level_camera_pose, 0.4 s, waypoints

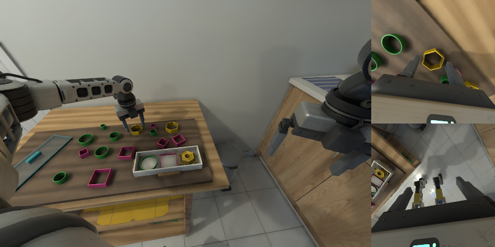R 253 252 174, 0 100 0, 92 0 -40, 110. L -241 438 486, 0 100 0, 79 0 61, 66. Base. Camera 1292, 0 66 75, 100 0 0
R563563293500600500592500460110 L440609372500600500579500561066 B500500500

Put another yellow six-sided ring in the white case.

L440613371500600500579501561066
